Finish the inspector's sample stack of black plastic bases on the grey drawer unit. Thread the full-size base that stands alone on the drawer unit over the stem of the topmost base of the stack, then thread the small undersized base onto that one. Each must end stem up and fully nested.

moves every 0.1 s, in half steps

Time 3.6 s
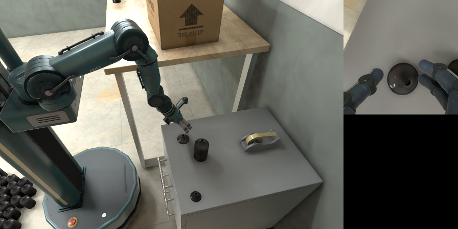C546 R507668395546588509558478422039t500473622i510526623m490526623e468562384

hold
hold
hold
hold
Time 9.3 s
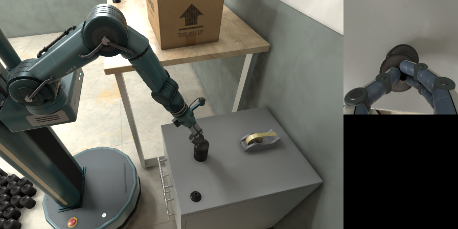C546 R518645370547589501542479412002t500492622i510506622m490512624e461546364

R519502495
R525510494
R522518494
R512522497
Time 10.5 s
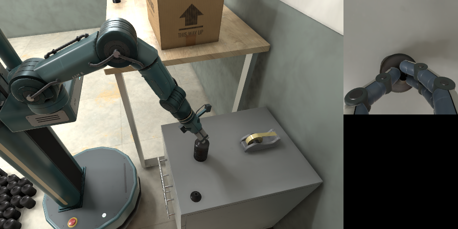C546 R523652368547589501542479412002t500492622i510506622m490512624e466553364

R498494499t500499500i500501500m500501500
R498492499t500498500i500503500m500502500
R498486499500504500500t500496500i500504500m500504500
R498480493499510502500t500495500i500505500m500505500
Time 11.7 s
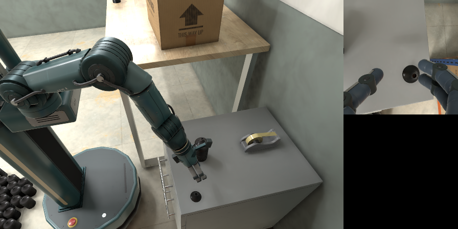C546 R517658334545588485511478403040t500472623i510526623m490527623e463557347

R486562436498520499500
R492564455500516497500
R494552475500510497500
R495534491
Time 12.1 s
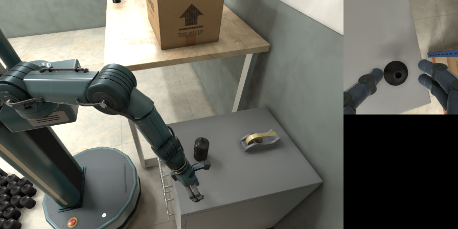C546 R516671325544588481501478403040t500472623i510526623m490527623e464569341

R497516500500502500500
R499504502
hold
hold
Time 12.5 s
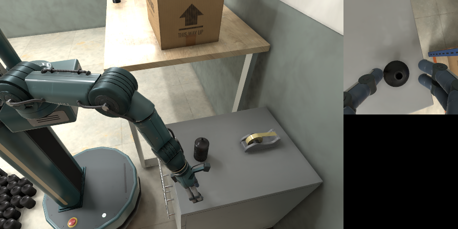C546 R516672325544588480501478402040t500472623i510526623m490527623e464572341

R498506503498500499500t500505500i500496500m500496500
R498514503t500506500i500495500m500495500
R499516502t500506500i500495500m500495500
R499514502t500506500i500495500m500495500
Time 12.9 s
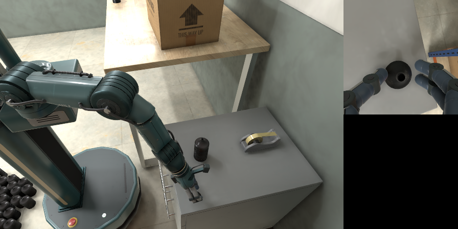C546 R516675325544588480501477403029t500478623i510522623m490522623e464574342

R496510502t500506500i500495500m500495500
Rt500506500i500495500m500495500
Rt500506500i500495500m500495500
Rt500506500i500495500m500495500
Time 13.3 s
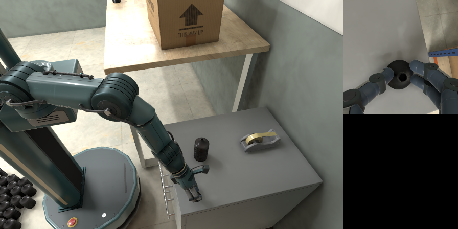C546 R515676325544587480501477403016t500485623i510516623m490517623e464576342

Rt500506500i500495500m500495500
Rt500506500i500495500m500495500
Rt500506500i500495500m500495500
Rt500506500i500495500m500495500
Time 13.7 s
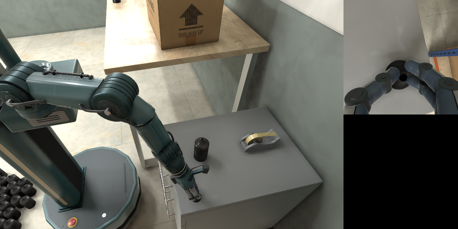C546 R515676325544587480501477403005t500492623i510511623m490512624e464576342

Ri500495500m500499500
Rt500502499i500495500m500500499
Ri500494500
Rt500505498i500499499m500495498
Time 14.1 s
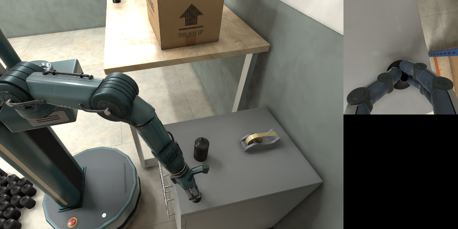C546 R515676325544588480501477403001t500493623i510505624m490514623e464576342

R499496502i500500499
R500486503t500504499
R499476507m500495499
R502462520
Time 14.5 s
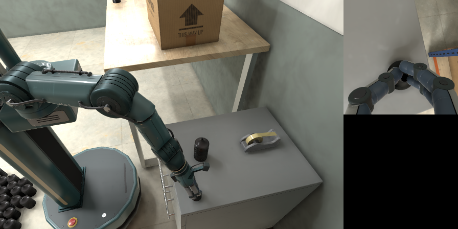C546 R515673326544588480501477403000t500495623i510506623m490513624e464573342

R506450535
R509440550
R512434560
R512430563
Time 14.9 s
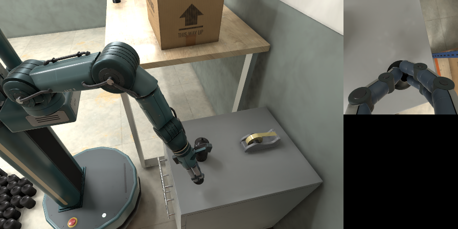C546 R518660337544587480501477403001t500494623i510506623m490513624e466561350

R511432567
R513438571
R513446574
R511460570
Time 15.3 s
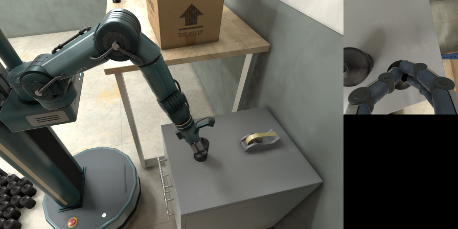C546 R521647353544587480501477403001t500494623i510506623m490513624e469548362

R510474561
R508486545
R504494531
R500496516
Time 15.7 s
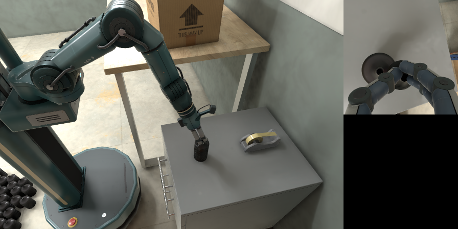C546 R523645362544587480501477403001t500494623i510506623m490513624e470544370

hold
R498500499
hold
hold
hold
